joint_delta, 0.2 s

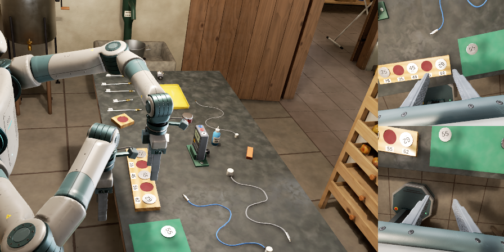R joints 109 66 -87 133 -71 99 -113, 415 -322 160, 0 0 -100, 3 -100 0, 64. L joints 108 -5 -97 72 -70 88 -103, 589 -154 158, 0 0 -100, 3 -100 0, 64. Torso joints 615. Camera 382 -1207 1072, 24 80 -56, 97 -19 13

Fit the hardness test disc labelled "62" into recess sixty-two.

L501498501496502503498500
